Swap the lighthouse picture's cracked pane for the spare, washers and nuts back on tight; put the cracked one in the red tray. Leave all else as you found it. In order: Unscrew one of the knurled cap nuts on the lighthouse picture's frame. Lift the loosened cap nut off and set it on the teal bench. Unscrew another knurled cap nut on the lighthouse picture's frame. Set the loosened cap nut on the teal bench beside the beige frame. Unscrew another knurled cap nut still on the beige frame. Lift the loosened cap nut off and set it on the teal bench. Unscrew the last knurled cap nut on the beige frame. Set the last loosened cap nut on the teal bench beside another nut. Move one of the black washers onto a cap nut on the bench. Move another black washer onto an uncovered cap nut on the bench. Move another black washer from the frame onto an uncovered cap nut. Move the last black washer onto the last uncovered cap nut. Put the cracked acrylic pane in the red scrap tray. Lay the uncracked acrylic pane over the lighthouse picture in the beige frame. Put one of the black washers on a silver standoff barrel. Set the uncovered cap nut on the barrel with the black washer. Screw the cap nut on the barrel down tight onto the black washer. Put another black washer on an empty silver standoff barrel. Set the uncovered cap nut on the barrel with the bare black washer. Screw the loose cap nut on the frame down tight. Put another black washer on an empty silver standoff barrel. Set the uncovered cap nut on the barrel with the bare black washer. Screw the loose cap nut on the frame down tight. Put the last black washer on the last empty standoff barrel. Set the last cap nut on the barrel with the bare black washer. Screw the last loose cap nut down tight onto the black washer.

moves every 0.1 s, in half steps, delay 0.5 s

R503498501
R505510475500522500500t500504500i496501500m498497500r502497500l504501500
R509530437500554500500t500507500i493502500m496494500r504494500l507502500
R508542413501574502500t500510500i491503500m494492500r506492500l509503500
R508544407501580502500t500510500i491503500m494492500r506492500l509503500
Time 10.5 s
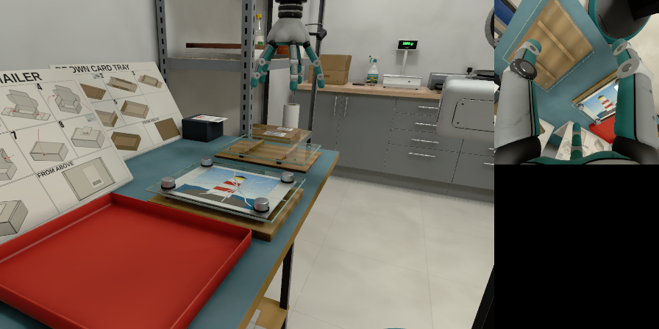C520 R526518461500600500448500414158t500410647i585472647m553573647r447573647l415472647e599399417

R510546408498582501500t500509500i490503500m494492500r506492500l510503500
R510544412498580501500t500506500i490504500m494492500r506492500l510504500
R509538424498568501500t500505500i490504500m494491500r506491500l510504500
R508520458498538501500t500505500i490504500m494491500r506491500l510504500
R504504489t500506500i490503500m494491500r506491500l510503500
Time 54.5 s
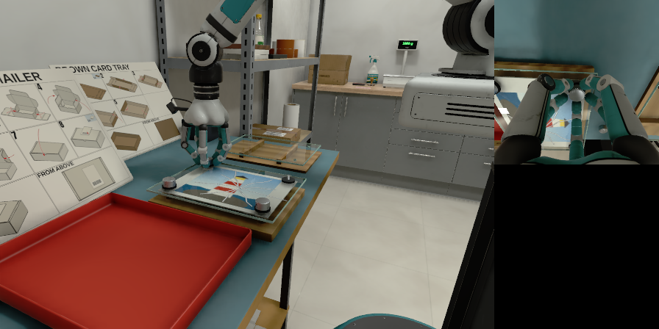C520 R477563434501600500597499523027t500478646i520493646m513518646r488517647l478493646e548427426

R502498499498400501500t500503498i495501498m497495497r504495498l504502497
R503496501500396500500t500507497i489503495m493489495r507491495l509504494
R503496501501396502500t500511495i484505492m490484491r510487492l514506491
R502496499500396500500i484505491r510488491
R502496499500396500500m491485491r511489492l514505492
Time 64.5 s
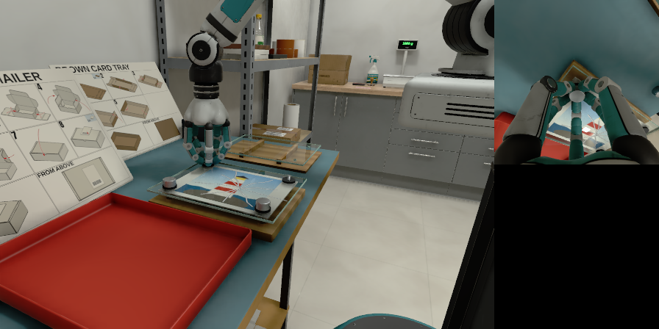C520 R477562434500600500580500439020t500483645i517494646m511515646r489514646l483495645e549427426

R504498500500588500500t500496499i503499499m502502499r499503499l497499499
R504498500500602500500t500497501i504499500m502503500r498503500l496498500
R503498501500604500500t500498501r498502500
R503498501500604500500t500498501r498502500l498499501
R503498501501602502500t500498501m501501500r499501500l499499501
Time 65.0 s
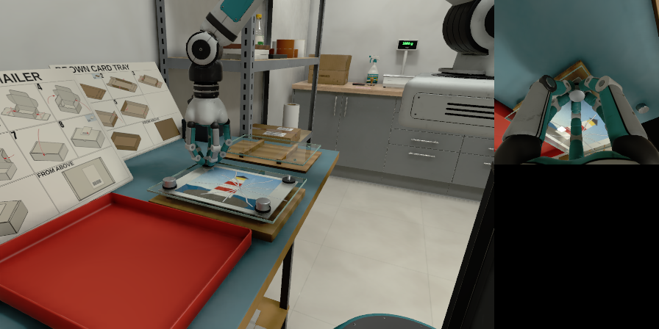C520 R477562434500600500589500455024t500481646i519494646m512517647r487516647l481494646e549427426

R504498500501602502500t500498501i501500501l499500501
R504498500500604500500t500498501r500501501l499500501
R503498501500604500500m500501500
R503498501500602500500t500499500
R502498499500602500500
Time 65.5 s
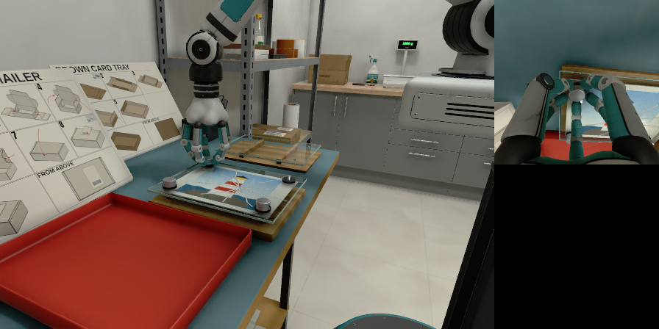C520 R477562434501600500518500402031t500477646i523493646m514519646r486519646l478493645e549427426

R502496499500604500500
R503496501500604500500
R503498501498602501500
R503498501499602503500
R503498501500604500500
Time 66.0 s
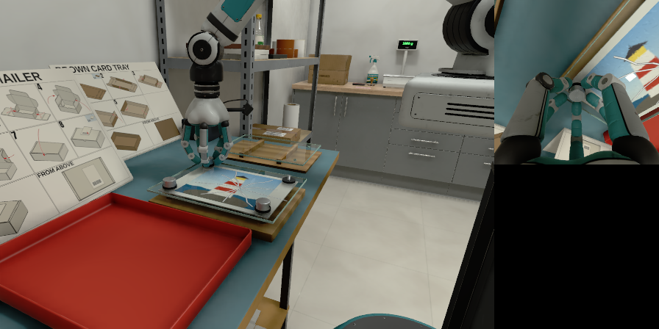C520 R477562434500600500429500430035t500475647i524492647m515520646r485521647l476492647e549427426

R503498501500604500500
R503498501500602500500
R503498501500602500500
R502498499500604500500
R502498499500604500500
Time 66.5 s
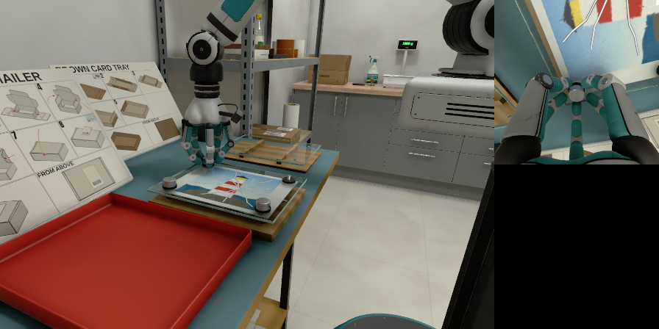C520 R477562434500600500402500520035t500475647i524493647m515521646r485521647l476492647e549427426

R503496501500602500500
R503496501500602500500
R503498501501604502500
R503498501501604502500
R503498501500602500500
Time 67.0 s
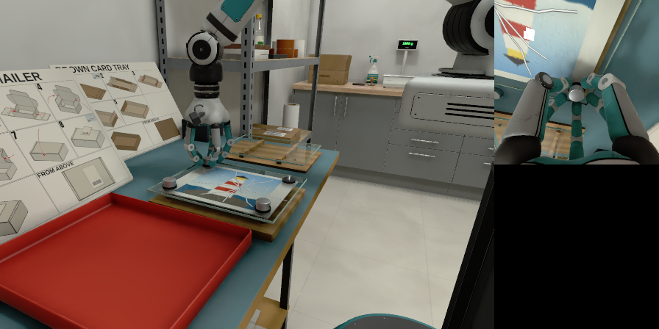C520 R477562434500600500462500593035t500475647i524493647m515521646r485521647l476492647e549427426

R503498501500602500500
R503498501500604500500r500499500l501500500
R503498501500576500500t500504500i496501500m498497500r503496500l504501500
R503498501500532500500t500505500i495501500r503495500l505502500
Rt500505500i495501500m498496500r504495500l505502500
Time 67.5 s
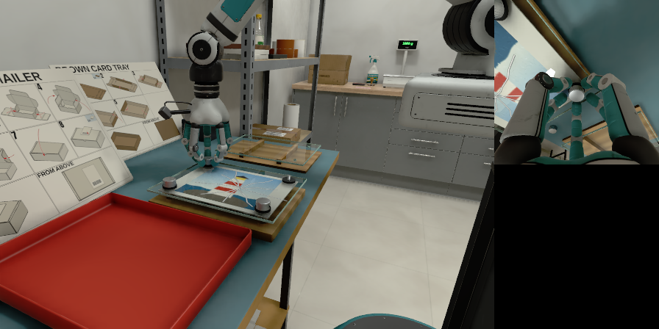C520 R477562434500600500556500583035t500475647i524493647m515521646r485521647l476492647e549427426

Rt500504500i496501500m497496500l504501500
Rt500501500i498501499m499499500r502498499l502501499
Rt500504498i494502497m497496497r504494496l506502496
Rt500506496i490503494m495493495r507491494l510503494
R502496499501472502500t500506496l510503494
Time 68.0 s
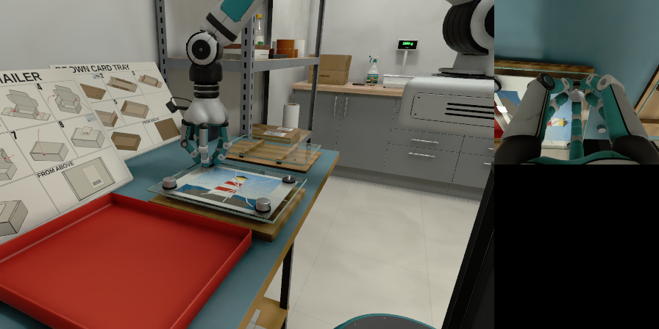C520 R477562434501600500597500525029t500478647i521493647m514519646r487518647l479493647e549427426

R502494499501430502500i490503495r506491494l510503495
R503494501500404500500t500505498r506492495l509503496
R503494501500398500500t500506497i489503494m495493496r507491494l510503495
R503494501498396501500t500507496i487504493m494491494r508490493l512504493
R503494501498396501500t500508496i486504492m493491494r509489492l513505493
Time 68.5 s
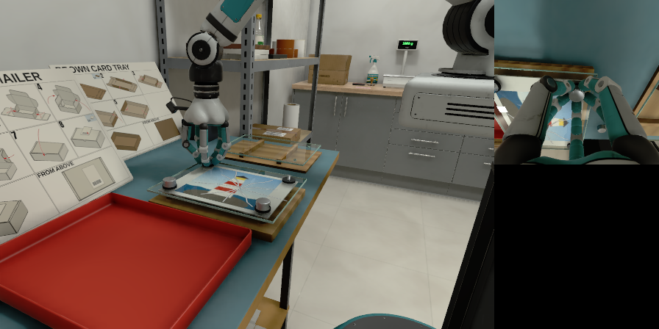C520 R477562434501600500597499525021t500482646i518494646m511515645r489515646l482494646e548427426

R503494501500396500500
R502494499500396500500m494491494l513504493
R503494501500396500500
R503494501500398500500
R503494501500398500500
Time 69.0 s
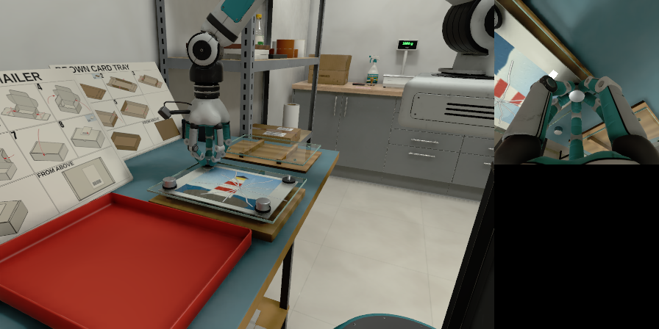C520 R477562434500600500547500589021t500482645i518494646m511515645r489514646l483494646e549427426

R503494501500396500500
R503494501500396500500
R503494501500396500500
R503494501500396500500
R503494501500396500500
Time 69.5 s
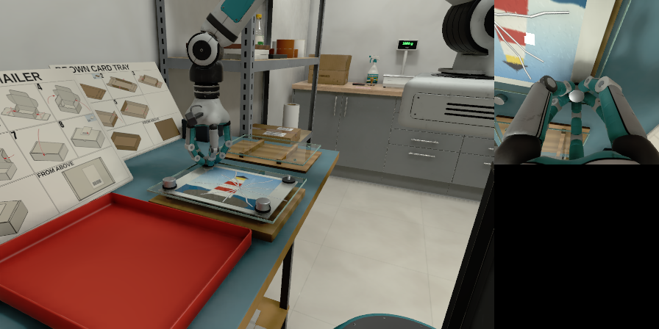C520 R477562434500600500452500588020t500482645i518494646m511515645r489514646l483495646e549427426

R503494501500396500500
R503494501500396500500
R503494501500396500500
R503494501500398500500
R503494501500398500500
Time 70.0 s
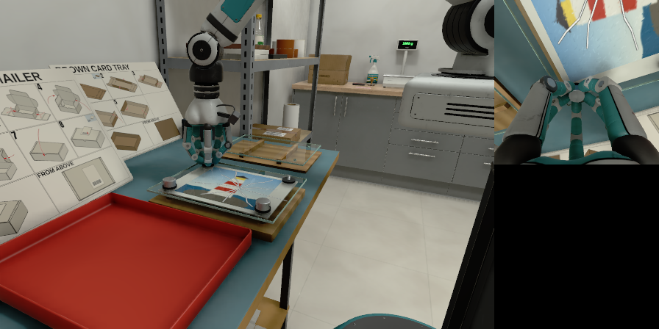C520 R477562434500600500400500509020t500482645i518494646m511515645r489514646l483495646e549427426

R503494501500396500500
R503494501500396500500
R503494501498396501500m494491495r510490493
R503494501498396501500
R503494501500396500500
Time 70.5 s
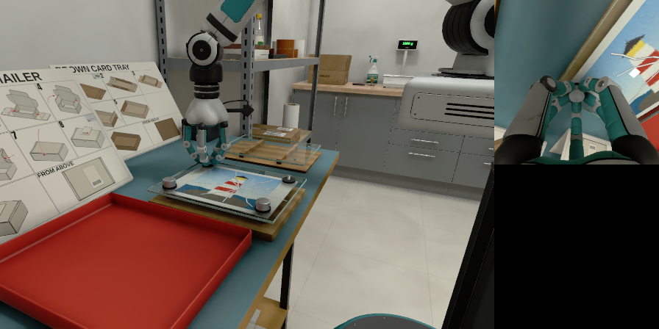C520 R477562434500600500437500422020t500482645i518494646m511515645r489514646l483495646e549427426

R503494501500396500500
R503494501500396500500
R503494501501404502500t500506497i489503494m495493496r507492494l510503495
R503494501501442502500t500502499i496501498m498498498r503497498l504501498
Rt500499500i501500500m500501500r500501500l499500500
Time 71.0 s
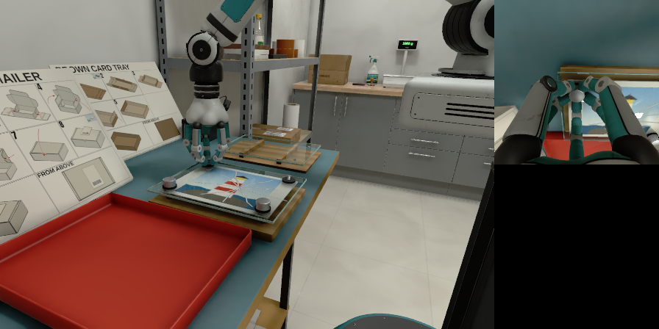C520 R477562434500600499530499405020t500482645i518494646m511515645r490514646l483495646e549427426

hold
R503494501500508500500t500499500i501500500m501500500r500501500
R503496501500544500500m501500500l500500499
R503498501500584500500t500497499i503499499m502502499r499502499l498499499
R503498501500600500500t500497500i503499500m502503500r498502499l497498500
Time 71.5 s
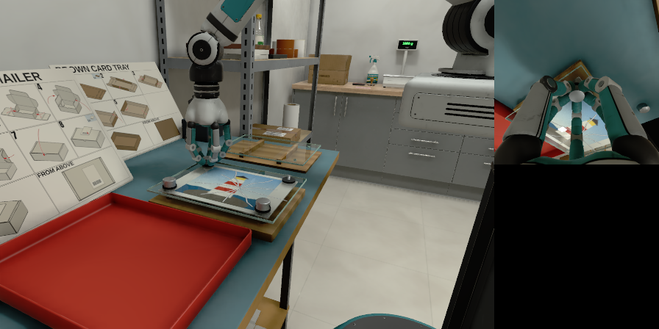C520 R477562434500600500591500458021t500482646i518494646m511515645r489515646l482495646e549427426

R503498501500604500500m502503500
R504498500500604500500t500498500m501501500r498502500l498499500
R504498500500602500500t500498501i502499501m500501501l498499501
R503498501500602500500t500498501m500501501r498501501
R503498501500604500500r499501501l498499501
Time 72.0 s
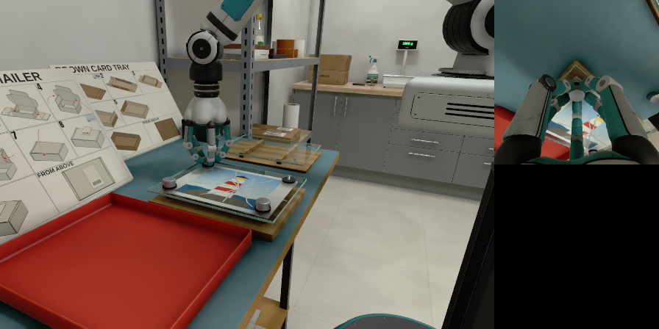C520 R477562434500600500573500432026t500480646i520494646m513517646r488517647l480495646e549427426

R503498501500604500500t500499500
R504498500500602500500
R504498500500602500500
R503498501501604502500
R503498501501604502500
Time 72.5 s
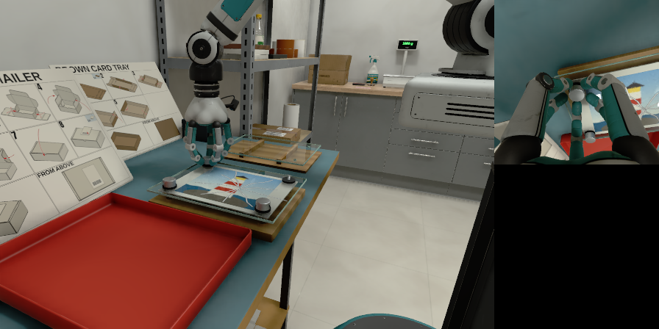C520 R477562434500600500485500401033t500476646i523493646m515520646r486520646l477493646e549427426

R502498499498604501500
R502496499498602501500
R503498501500602500500
R503498501500604500500
R503498501500604500500
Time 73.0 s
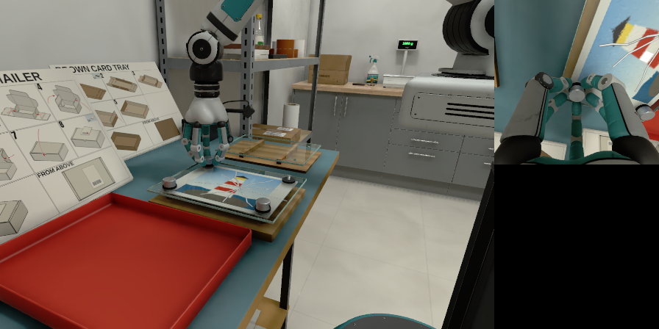C520 R477562434500600500409500458034t500475646i523492647m515520646r485520647l476492647e549426426

R503496501500602500500
R503498501500602500500
R502498499500604500500
R503498501500604500500
R503498501501602502500
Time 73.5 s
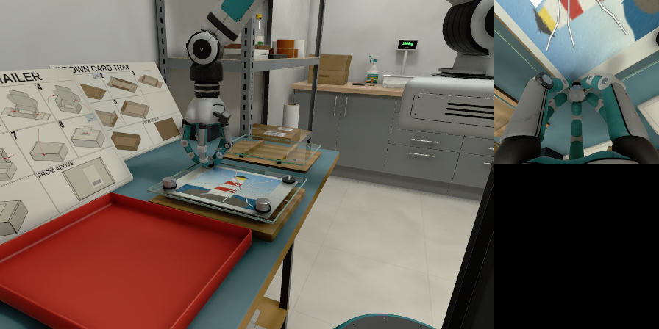C520 R477562434500600500415500552034t500475646i523492647m515520646r485520647l476492647e549427426

R503498501501602502500
R502496499500604500500
R503496501500604500500
R503498501500602500500
R503498501500602500500
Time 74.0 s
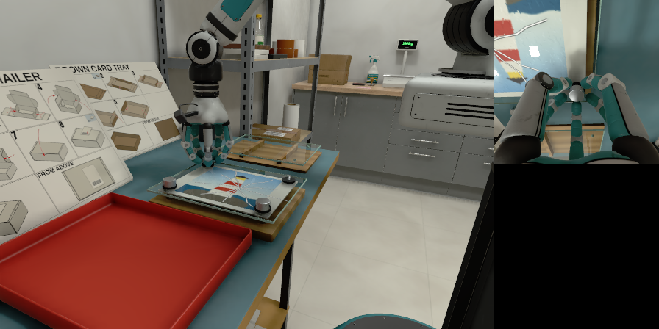C520 R477562434501600500496500600034t500475646i523492647m515520646r485520647l476492647e549427426

R503498501500584500500t500503500i497501500m498498500r502497500l503501500
R503498501501542502500t500504500i495502500m497496500r503495500l505502500
Rt500504500r503495500l505502500
Rt500505500i496501500m497496500r503496500l505502500
Rt500502499i496501498m498497498r503497498l504501498
